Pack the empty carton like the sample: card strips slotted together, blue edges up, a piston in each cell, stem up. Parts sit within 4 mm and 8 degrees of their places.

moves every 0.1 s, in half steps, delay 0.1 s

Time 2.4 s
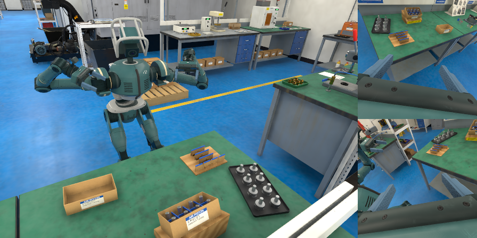C531 R403611519592540495489512401110e303632558 L513618562491548413401504513110e549652644

hold
R500498500 L500498500
R500490500e500490500 L500490500e500490500
R500480500e500478500 L500478500e500478500
R500470500e500468502 L500468500e500468502
R500460500e500462500 L500462500e500462500
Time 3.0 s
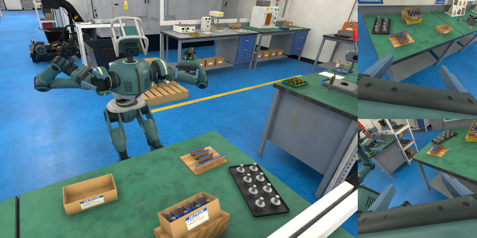C531 R403609519592540495489512401110e303630557 L513615562491548413401504513110e549649643

R500452500e502458496 L500454500e502456496
R500454500e502460494 L500454500e502456494
R500460500e502464496 L500460500e500460498
R500458500e500462498 L500458500e500460500
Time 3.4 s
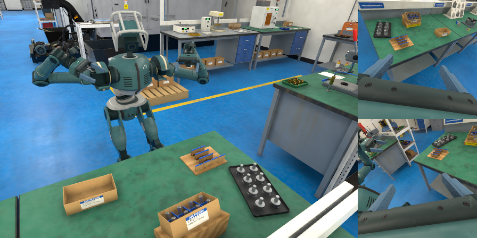C531 R403600519592540495489512401110e303621557 L513607562491548413401504513110e549640643

R500458500e500458500 L500458500e500458500
R500462500e500460502 L500462500e500462500
R500464500e500464502 L500464500e500464500
R500464500e500464500 L500464500e500464500
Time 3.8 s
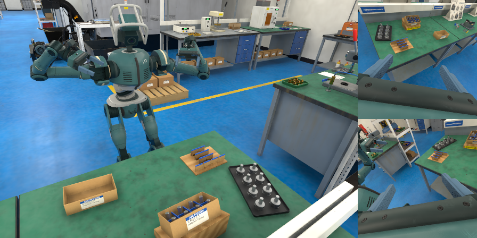C531 R402590519592540495489512401110e303613556 L513597562491548413401504513110e549631643

R500464500e500464500 L500464500e500464500
R500464500e500464500 L500464500e500464500
R500464500e500464500 L500464500e500464500
R500464500e500464500 L500464500e500464500
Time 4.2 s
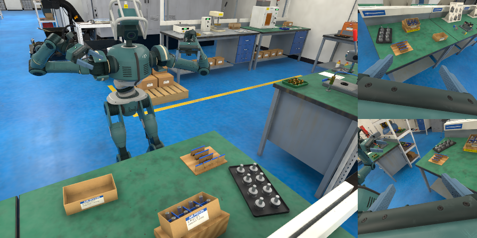C531 R402582519592540495489512401110e303605556 L513589562491548413401504513110e549623643

R500464500e500464500 L500464500e500464500
R500466500e500464500 L500466500e500466500
R500468500e500466500 L500466500e500466500
R500468500e500466502 L500468500e498466500
